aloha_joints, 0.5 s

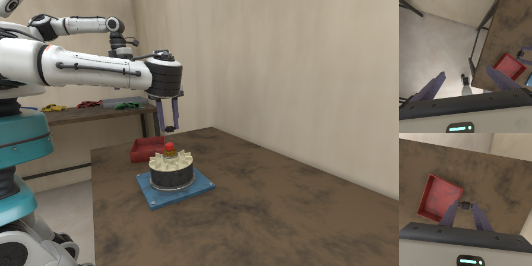R joints 77 40 -70 94 80 -102 -15, 497 -206 85, 2 0 -100, 92 -40 2, 46. L joints 125 16 -113 76 125 -87 52, 500 80 239, 0 0 -100, 0 -100 0, 128. Torso joints 349. Base. Camera -35 -801 292, 74 61 -29, 63 -78 -5
[2.175, 0.276, -1.975, 1.326, 2.185, -1.527, 0.915, 1.00, 1.344, 0.690, -1.222, 1.644, 1.392, -1.776, -0.260, 0.36, 0.349, 0.000, 0.000, 0.000]

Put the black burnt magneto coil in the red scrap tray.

[2.176, 0.276, -1.975, 1.326, 2.184, -1.527, 0.916, 1.00, 1.269, 0.781, -1.201, 1.976, 1.427, -1.793, -0.023, 0.28, 0.349, 0.000, 0.000, 0.000]
